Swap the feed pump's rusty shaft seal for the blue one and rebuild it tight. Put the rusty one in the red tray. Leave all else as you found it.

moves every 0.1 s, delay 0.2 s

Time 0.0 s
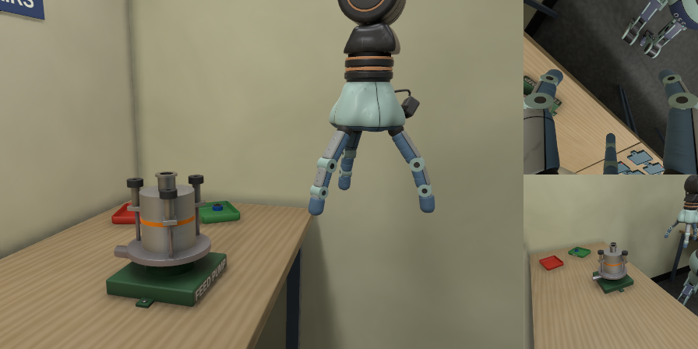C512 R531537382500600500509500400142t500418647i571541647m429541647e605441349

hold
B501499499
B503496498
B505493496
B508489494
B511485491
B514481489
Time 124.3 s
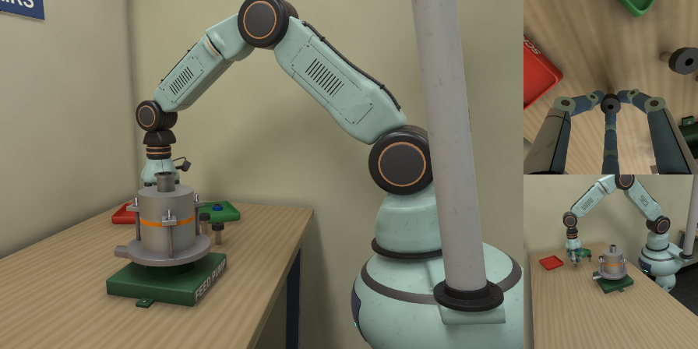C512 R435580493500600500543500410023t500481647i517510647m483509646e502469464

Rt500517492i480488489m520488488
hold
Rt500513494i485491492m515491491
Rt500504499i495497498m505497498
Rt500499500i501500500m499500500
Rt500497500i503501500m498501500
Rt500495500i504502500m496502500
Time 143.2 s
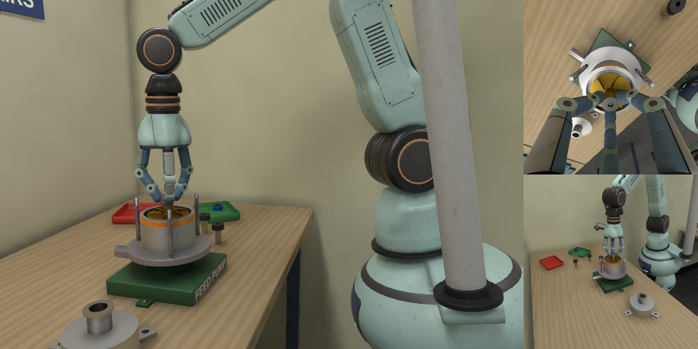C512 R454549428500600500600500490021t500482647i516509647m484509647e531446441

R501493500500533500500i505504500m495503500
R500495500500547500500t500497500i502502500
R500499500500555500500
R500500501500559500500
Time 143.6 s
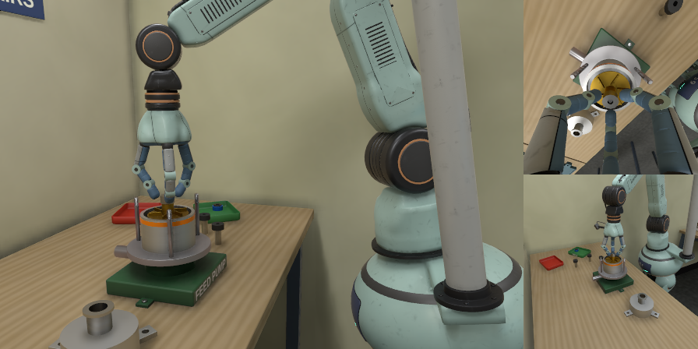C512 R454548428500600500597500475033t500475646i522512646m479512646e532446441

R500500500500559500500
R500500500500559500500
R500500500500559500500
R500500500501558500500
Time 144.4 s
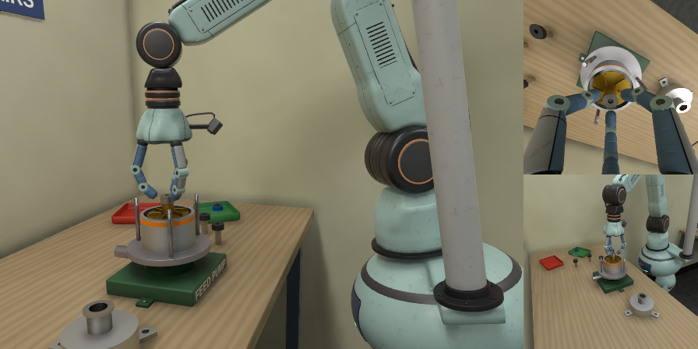C512 R454547428500600501458500409035t500475647i522513646m478513647e532446441

R500500500500559500500
R500500500500558500500
R500500500500559500500
R500500500500559500500
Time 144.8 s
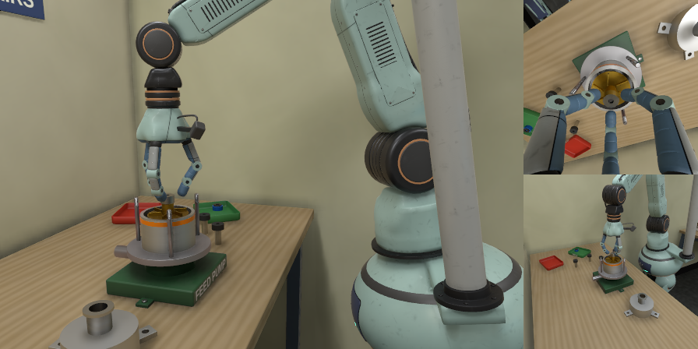C512 R454547428500600500403500476035t500475647i522513646m478513647e532446441

R500500500500560500500
R500500500500559500500
R500500500500558500500
R500500500501558500500
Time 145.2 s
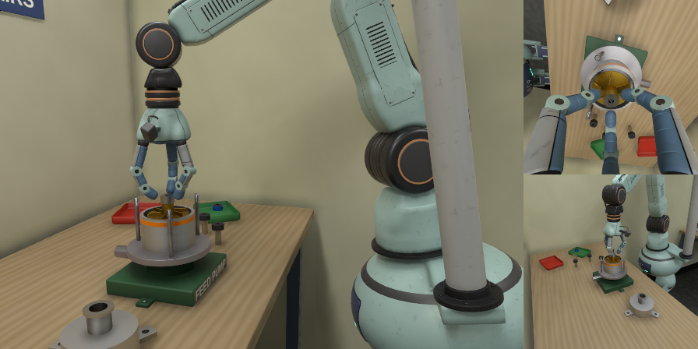C512 R454547428500600500421500561035t500475647i522513646m478513647e532446441

R500500500501558500500
R500500500500558500500
R500500500500559501500
R500500500500559501500
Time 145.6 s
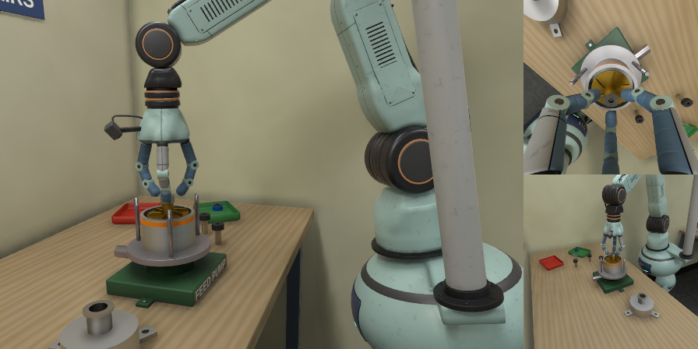C512 R454547428500600500498500600035t500475647i522513646m478513647e532446441

R500501500500558500500
R500503500500548499500
R500506500500538500500t500505500i497498500m504497500
R500505500501522500500
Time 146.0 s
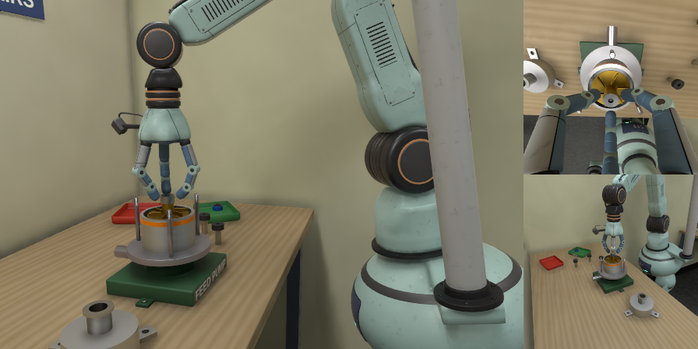C512 R454547428499600500575501566035t500475647i522513646m478513647e532446441

R500503500500510500500t500505500i497498501m504497500
R500501500500503500500t500505500i497498501m505498500
Rt500505500i496498500m505498500
Rt500500499i495497500m505498500
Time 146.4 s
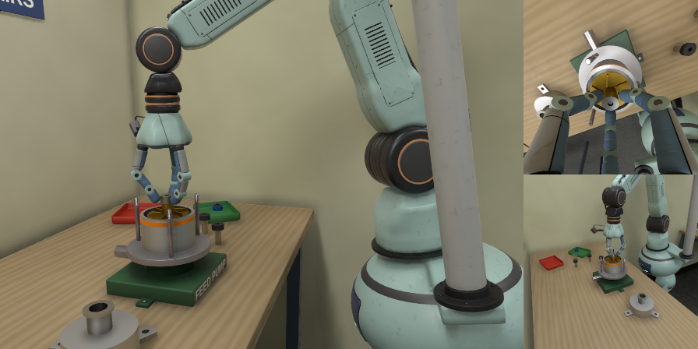C512 R454549428500600500595500533027t500479647i519511646m481510647e531446441

R500500500t500499500i495497500m500500499
R500500500500498500500t500505498i496498498m505497497
R500500500500486500500t500513495i488493493m514492493
R500500500500471500500t500516493i484491490m518490490
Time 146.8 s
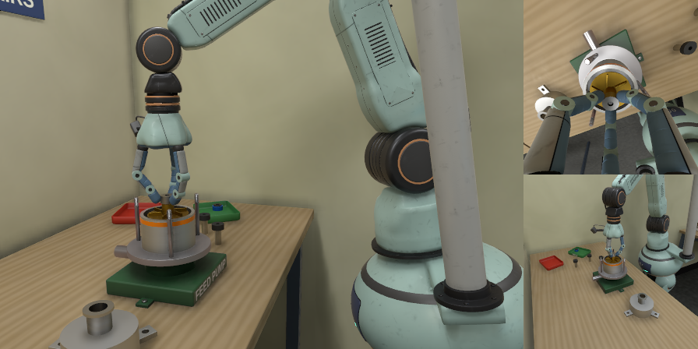C512 R454549428500600500595500532022t500480647i516509647m484509647e531446441

R500500500500456500500t500514494i485491491
R500499500499446500500i485490491
R500499500499442500500t500515493i483489490m519489490
R500499500500441500500t500516492i482488488m521488488
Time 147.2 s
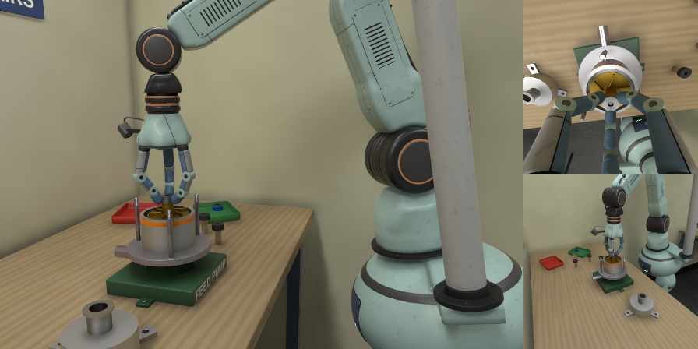C512 R454549428500600500574500567019t500483646i515509646m485509646e531446441

R500499500500440500500t500517491i481487487m521488487
R500500500500442500500
R500499500500441500500t500516492
R500499500500440500500
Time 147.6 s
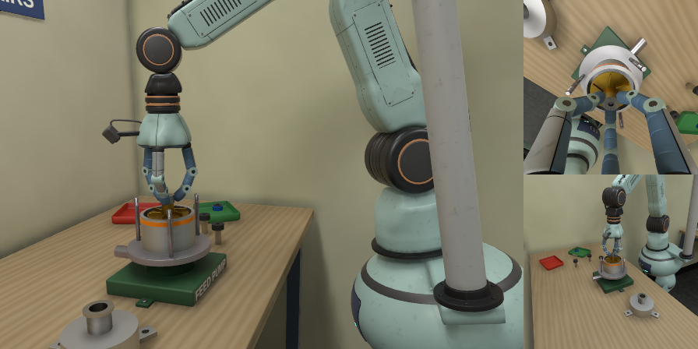C512 R454549428500600500495500600018t500483646i515509646m485508646e531446441

R500499500499441500500
R500499500499442500500
R500499499500440500500
R500499499500441500500
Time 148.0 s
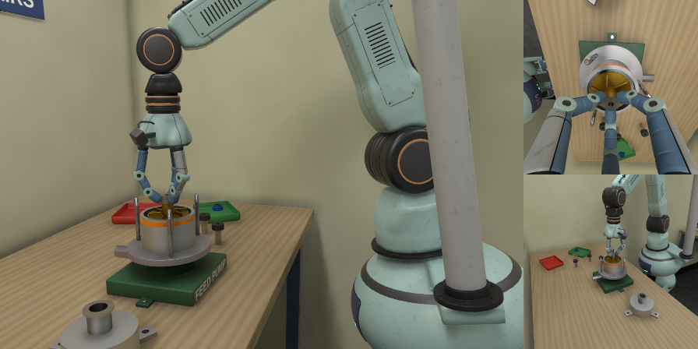C512 R454549428500600500419500559018t500483646i515509646m485508646e531446441

R500499500500441500500
R500499500500442500500
R501499499500441500500
R501499500500440500500
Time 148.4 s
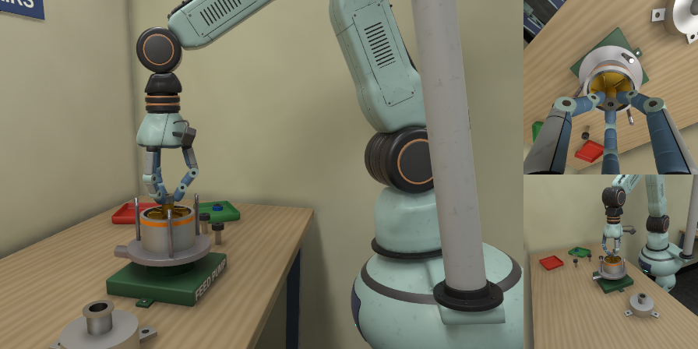C512 R454549428499600500404499473018t500483646i515509646m485508646e531446441

R501499500500440500500i482487488m521489488
R501499500500440499500
R501499500500441499500
R501499500500442500500
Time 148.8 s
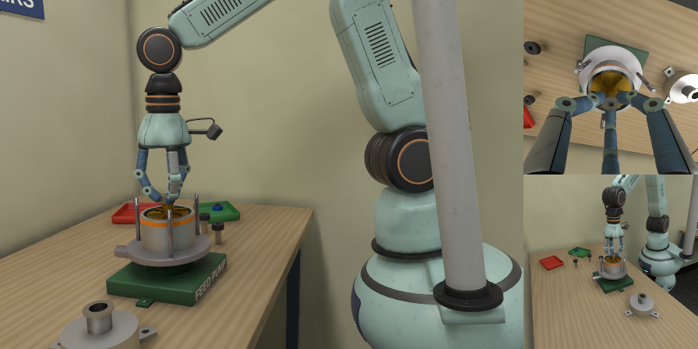C512 R454549428499600500461499408018t500483646i515509646m485508646e531446441

R501499500500441500500
R501499500500440500500
R500499500500441500500
R500499500500442500500t500512494i486489491m516492491
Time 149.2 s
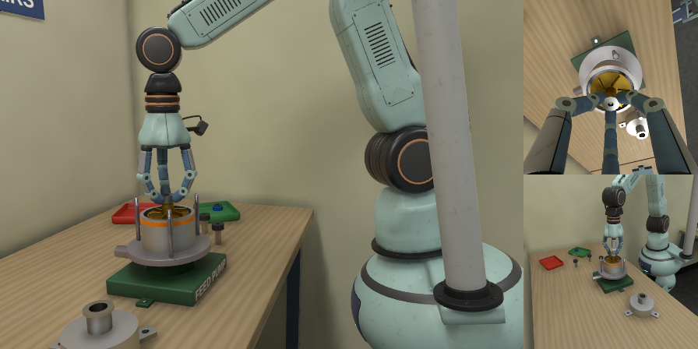C512 R454549428500600500547500411018t500483646i515509646m485509647e531446441

R500499500500448500500t500504499i495496498m506497498
R500500501500457500500t500499500i501501500m499500500
R500500501500474500500t500497500i502502500m497501500
R500499500500492500500t500495499i504502499m496502499
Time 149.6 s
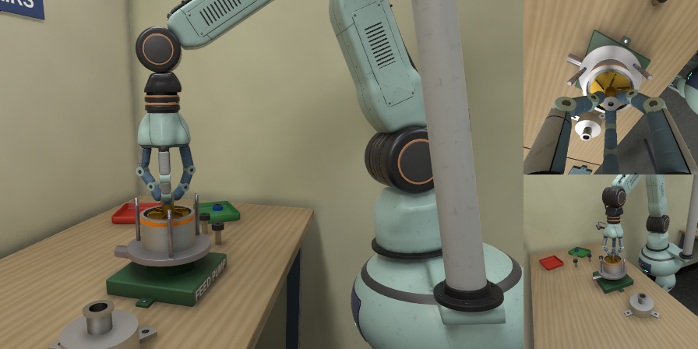C512 R454549428500600500597500476019t500482647i515509647m485509647e531446441

R500496500500514500500t500493500i506503500m494504500
R500493500500533500500t500495500i505502500m496503500
R501495500500548500500t500498500
R500499500500556500500i501500500
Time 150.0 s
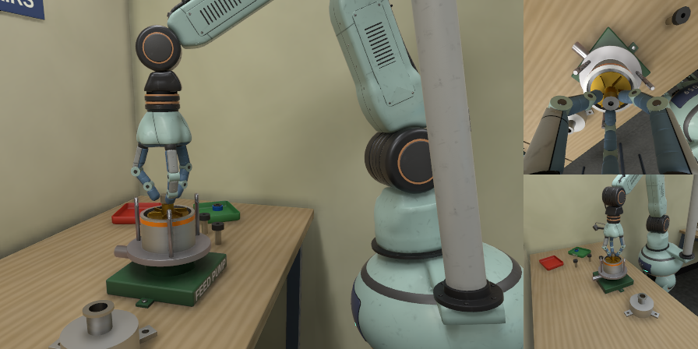C512 R454548428500600500600500490029t500477646i519512646m480511646e531446441

R500500500500558500500
R500500500500558500500
R500500500500559500500
R500500500500559500500
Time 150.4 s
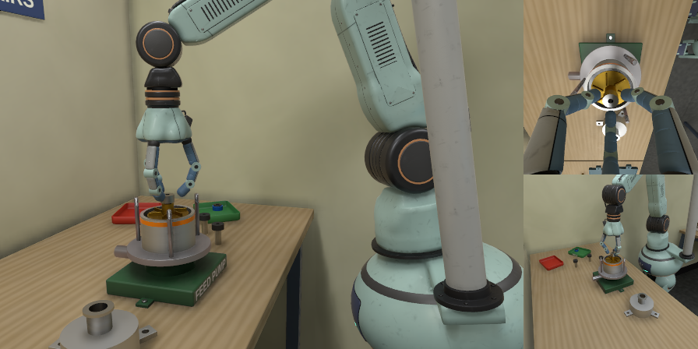C512 R454547428500600500563500423035t500475646i522513646m478513647e532446441

R500500500500559500500
R500500500500559499500
R500500500500558499500
R500500500500560500500
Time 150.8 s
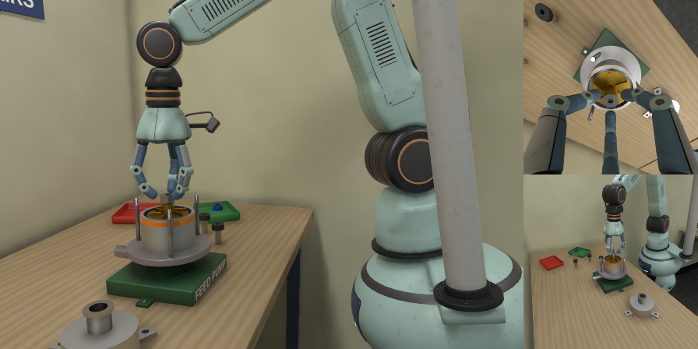C512 R454547428499600500478500402035t500475646i522513646m478513647e532446441

R500500500500560500500
R500500500500559500500
R500500500501559500500
R500500500501558500500
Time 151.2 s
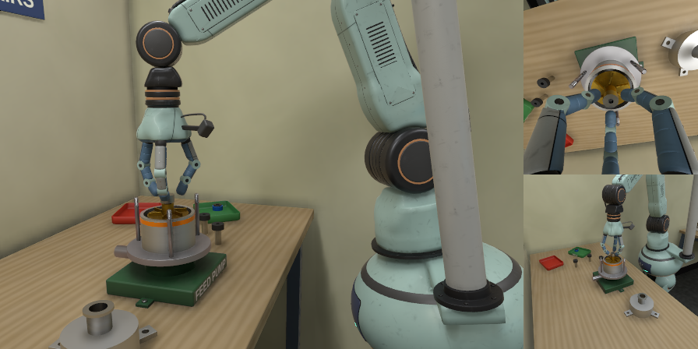C512 R454547428500600500411500455035t500475646i522513646m478513647e532446441

R500500500500559500500
R500500500500560500500
R500500500500560500500
R500500500500558501500
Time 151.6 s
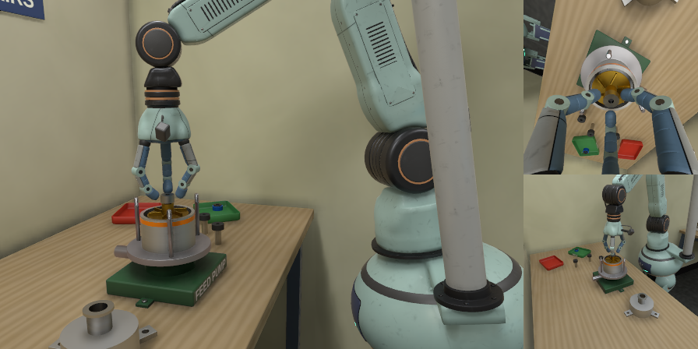C512 R454547428500600500409500541035t500475646i522513646m478513647e532446441

R500500500500558501500
R500500500500558500500
R500500500500559500500
R500500500500559500500
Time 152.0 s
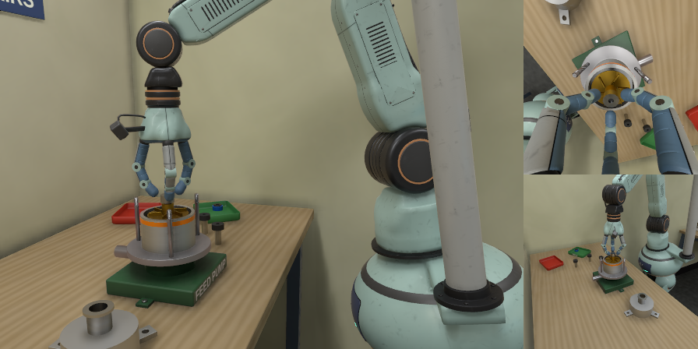C512 R454547428499600500475500597035t500475646i522513646m478513647e532446441

R500500500500559500500
R500501500501557500500
R500503500501549500500
R500505500500537500500t500504500i496498500m505498500
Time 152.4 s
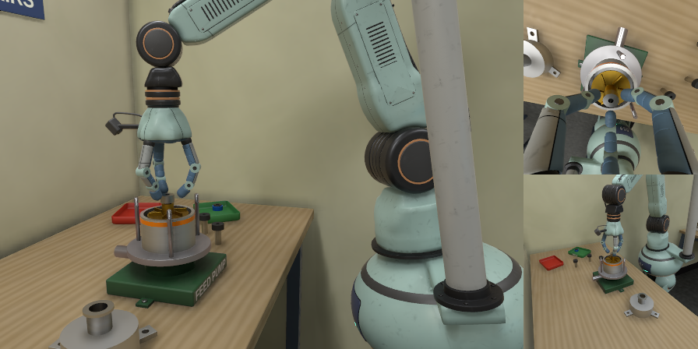C512 R454547428500600500560501580035t500475646i522513646m478513647e532446441

R500505500500522500500
R500503500500510500500t500504500i496498500m505497500
Rt500504500i496497500m505497500
Rt500504500i496497500m505497500
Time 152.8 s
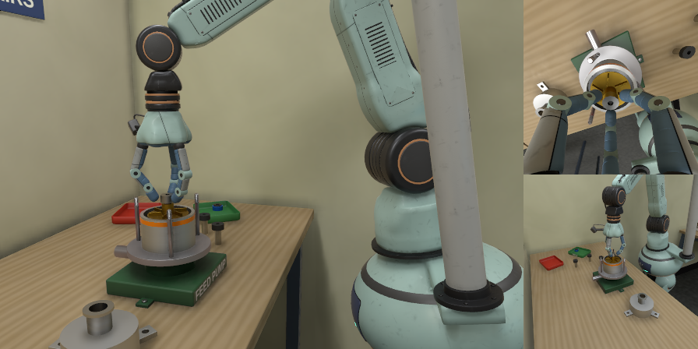C512 R454549428500600500594500535029t500478646i519511646m481511647e531446441

Rt500504500i496497500m505497500
Rt500503499i496498498m505497498
Rt500509496i488494494m512493493
R500501500t500515492i482490488m519489487
R500501500t500516492i480489488m520488487
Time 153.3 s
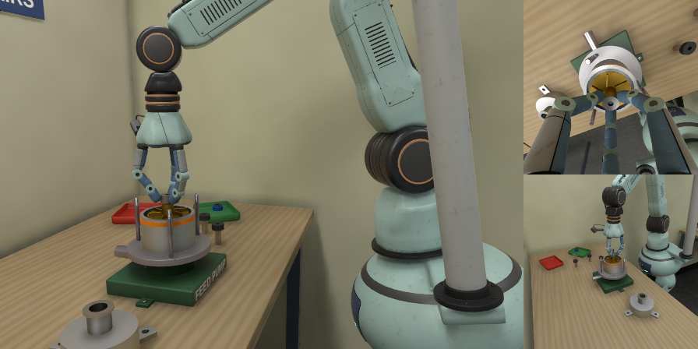C512 R454549428500600500595500532021t500481647i516509647m485509648e531446441

R500501500t500515492
R500501500i481490489
Rt500514493
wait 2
R500501500500486500500
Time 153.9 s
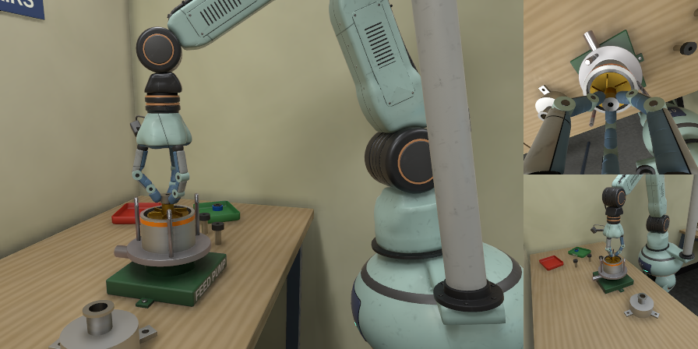C512 R454549428500600500595500532018t500482646i515508646m485509646e531446441

R500501500500469500500
R500501500500455500500
R500501500500446500500
R500501500500442500500
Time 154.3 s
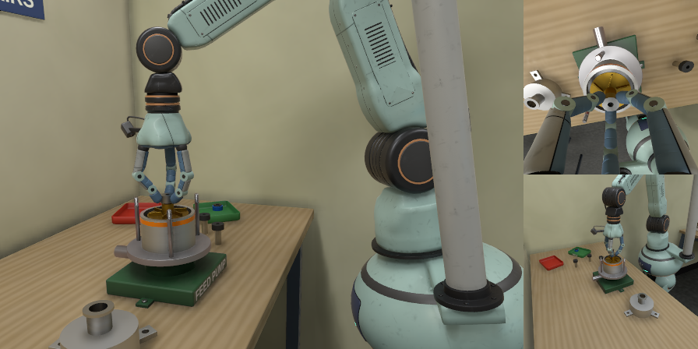C512 R454549428500600500580500560018t500482646i515508646m485509646e531446441

R500501500500441500500
R500501500500441500500
R500501500500442499500
R500501500500440499500
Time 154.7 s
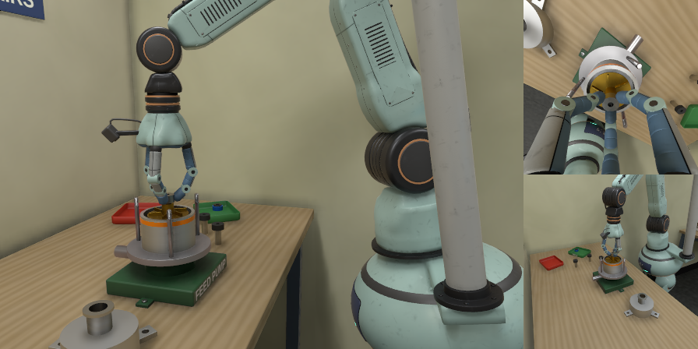C512 R454549428499600500506500600018t500482646i515508646m485509646e531446441

R500501500499439500500
R500501500499440500500
R500501500500440500500
R500501500500441500500
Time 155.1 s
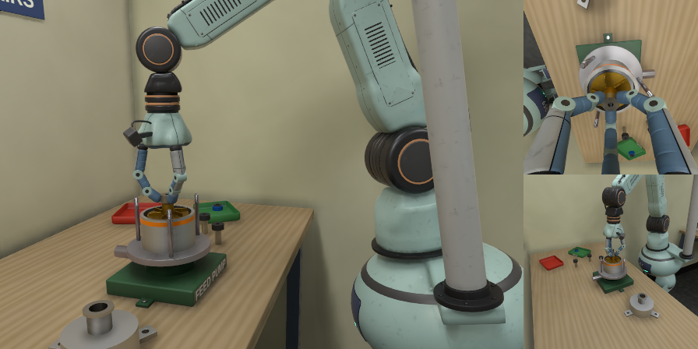C512 R454549428500600500426500567018t500482646i515508646m485509646e531446441

R500501500500441500500
R500501500500441500500
R500501500500441500500
R500501500500441499500
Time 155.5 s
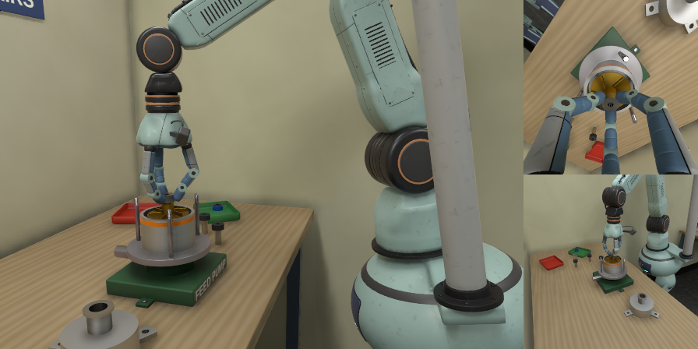C512 R454549428499600500401499485018t500482646i515508646m485509646e531446441

R500501500500441499500
R500501500500440500500i481491489m520488487
R500501500500441500500
R500501500500441500500
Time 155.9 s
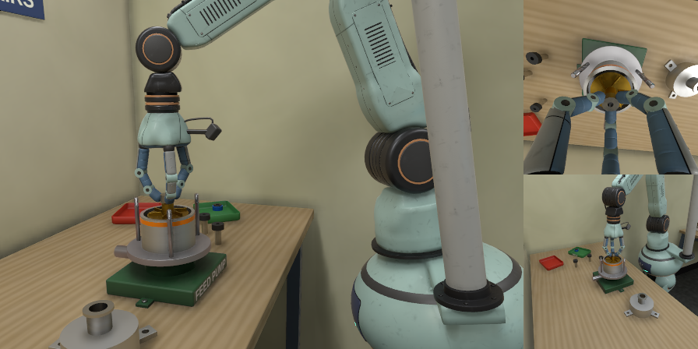C512 R454549428500600500450500413018t500482646i515508646m485509646e531446441

R500501500500441500500
R500501500500440500500
R500501500500441500500
R500501500500440500500
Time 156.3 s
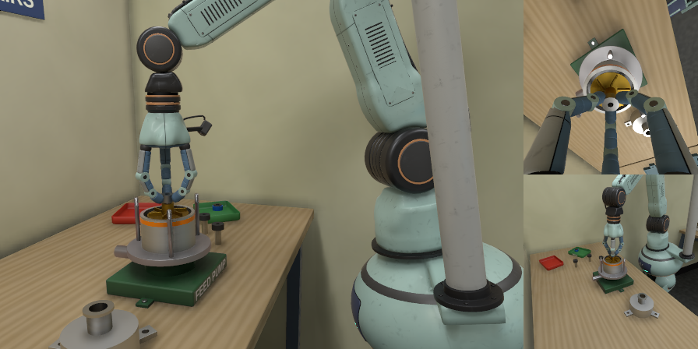C512 R454549428499600500536500407018t500482646i515509646m485508646e531446441

R500501500500441500500t500511495i486493493m516491491
R500501500500449499500t500504499i495498498m506497498
R500501500500457500500t500499500i501500500m499500500
R500501500500473500500t500497500i503502500m498501500
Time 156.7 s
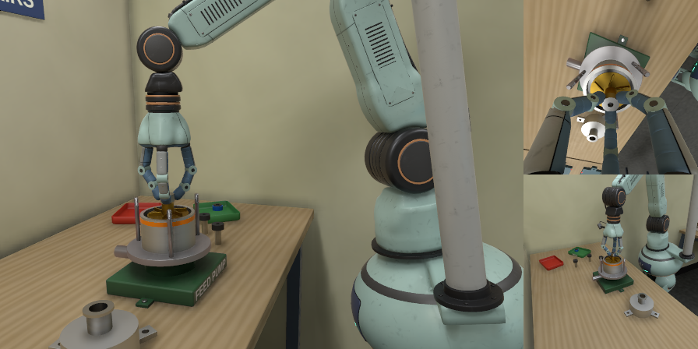C512 R454549428499600500595500467019t500482646i515509646m485509646e531446441

R500500500500491500500t500495500i504502500m496502500
R500497500500513500500t500494500i506503500m494504500
R500494500500533500500t500496500i504502500
R500495500500548500500
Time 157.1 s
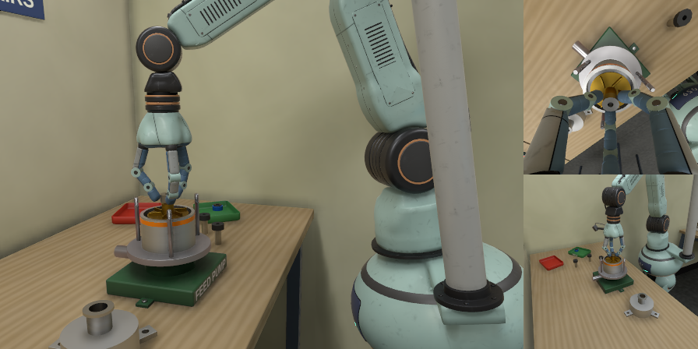C512 R454549428500600500600500496027t500478646i518511646m482510647e531446441

R500498500500555500500i501500501m499501500
R500500500500558500500
R500500500500559500500
R500500500500559500500
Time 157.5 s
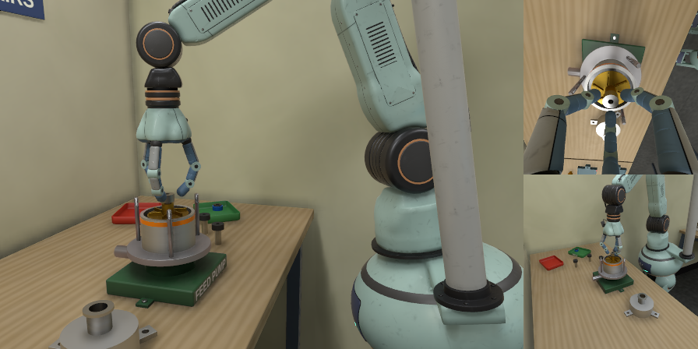C512 R454547428499600500571500430035t500475646i522512646m478513647e532446441

R500500500500559499500
R500500500500560499500
R500500500501559500500
R500500500501559500500
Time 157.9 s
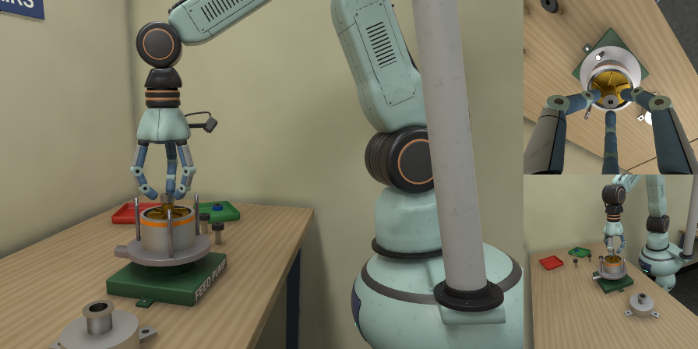C512 R454547428500600500490500400035t500475646i522512647m478513647e532446441

R500500500500558500500
R499500500500559500500
R500500500500558500500
R500500500500559500500
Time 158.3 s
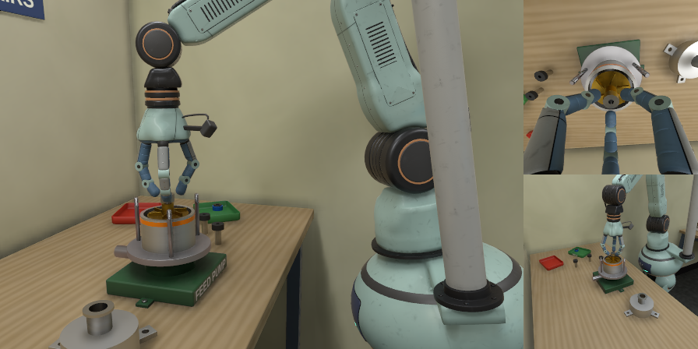C512 R454547428500600500416500445035t500475646i522512647m478513647e532446441

R500500500500560501500
R500500500500559500500
R500500500500558500500
R500500500500559500500
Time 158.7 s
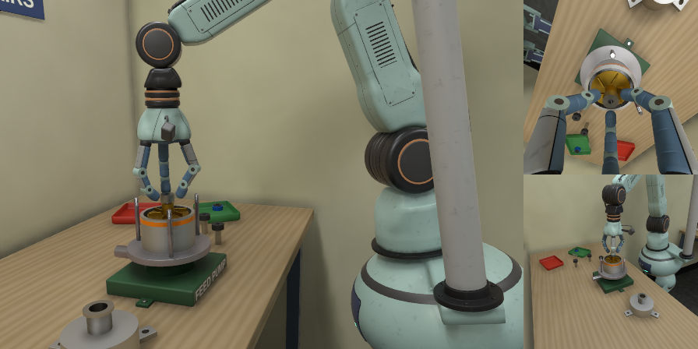C512 R454547428500600500405500531035t500475646i522512647m478513647e532446441

R500500500500559500500
R500500500500559500500
R500500500501558500500
R500500500501559500500
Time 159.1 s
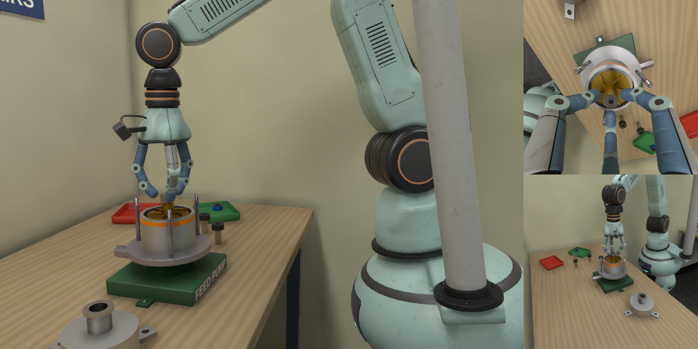C512 R454547428500600500465500594035t500475646i522512647m478513647e532446441

R500500500500559500500
R500500500500558500500
R500501500500557500500
R500503500501549500500
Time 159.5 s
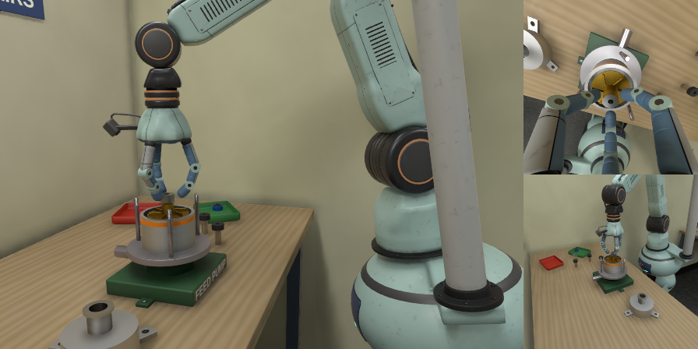C512 R454547428500600500550500586035t500475646i522512647m478513647e532446441

R500505500501537500500t500504501i495497500m505497500
R500505499500522500500
R500503500500510500500t500505500i495497500m505497500
Rt500506500i495497500m505497500
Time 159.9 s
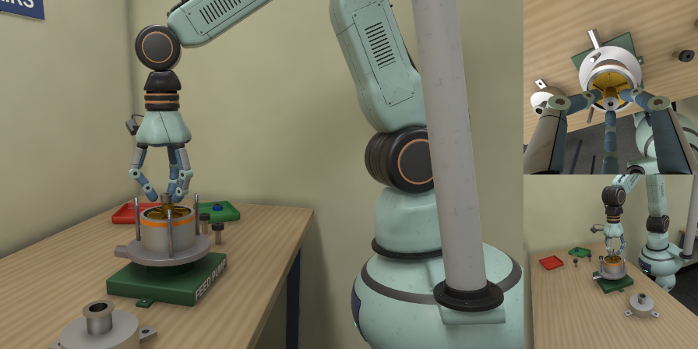C512 R454549428500600500593500537030t500477647i520511647m480512647e531446441

R500500500500501500500t500506500i495497500m505497500
Rt500506499i499500499m501500499
Rt500506496i491495495m509495495
R500501500500497500500t500511493i483491490m516490490
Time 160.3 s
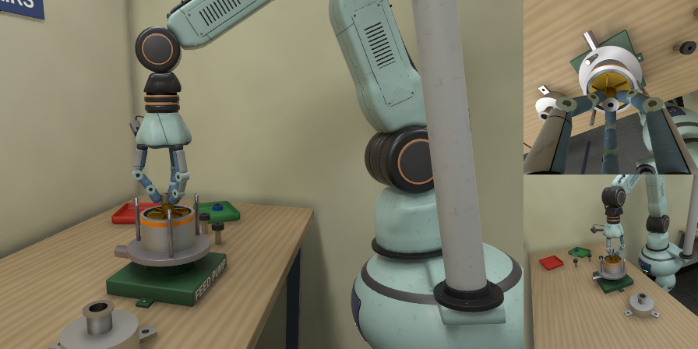C512 R454549428500600500595500532021t500482648i516509648m483510648e531446441

R501500500500485500500t500516491i478487486m522487486
R500499500500471500500m521488487
R500499500500457500500i480488487m521489488
R500499500499447500500t500514494i482489490m519490490
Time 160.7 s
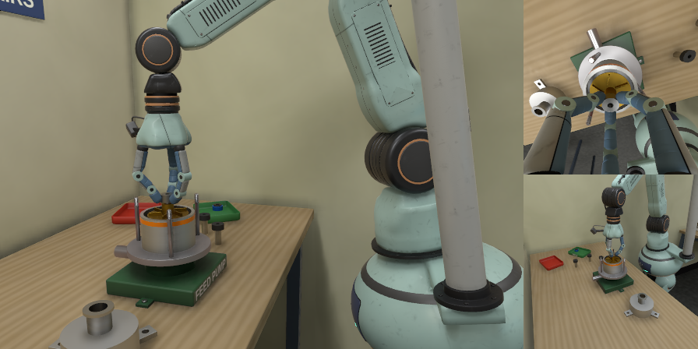C512 R454549428500600500588500547019t500483646i514509646m484509646e531446441

R500499500499442500500t500515492i481487488m520489488
R500499500500441500500
R500499499500441500500t500516492
R500499500499441500500
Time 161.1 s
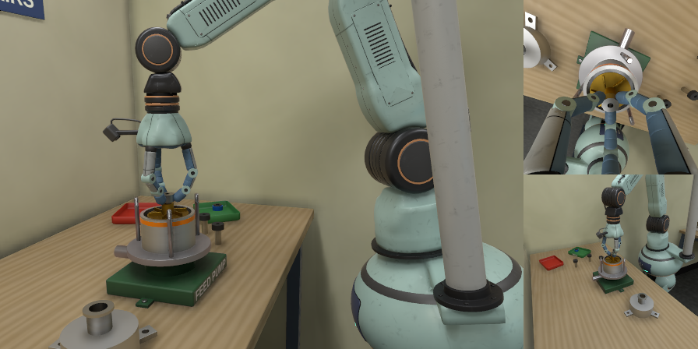C512 R454549428500600500528500596019t500483646i514509646m484509646e531446441

R500499500499441500500
R500499500500440500500
R500499500500441500500
R500499500500441500500
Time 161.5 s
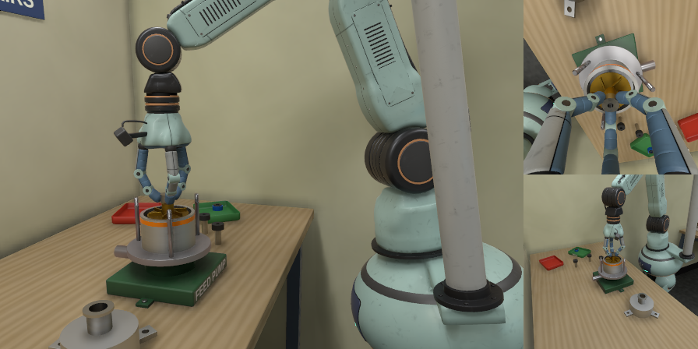C512 R454549428500600500443500582018t500483646i514509646m484509646e531446441

R500499500500441500500
R500499500500442500500
R500499500500442500500
R500499500500440499500
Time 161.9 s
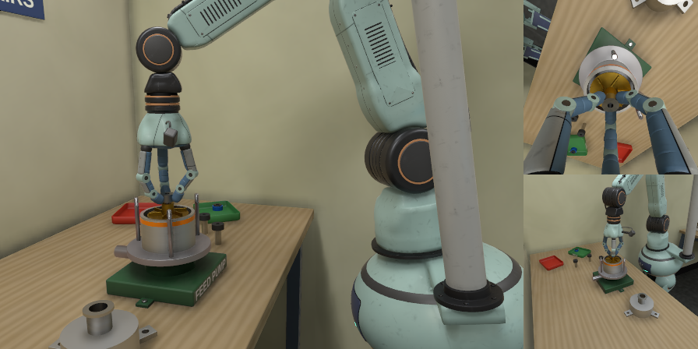C512 R454549428499600500400499507018t500483646i514509646m484509646e531446441

R500499500500441499500
R500499500499441500500
R500499500499440500500
R500499500500442500500
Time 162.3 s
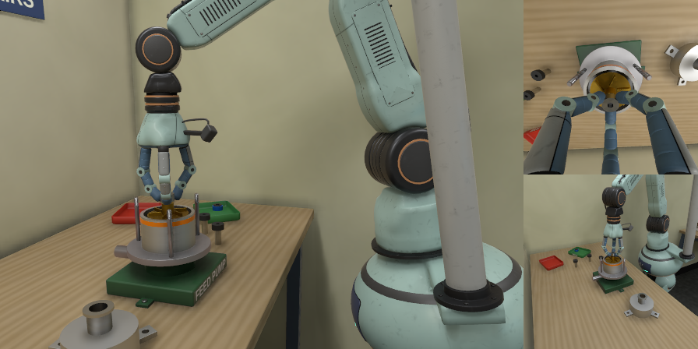C512 R454549428500600500432500426018t500483646i514509646m485509646e531446441

R500499500500441500500
R500499500500441500500
R500499500500441500500
R500499500500441500500
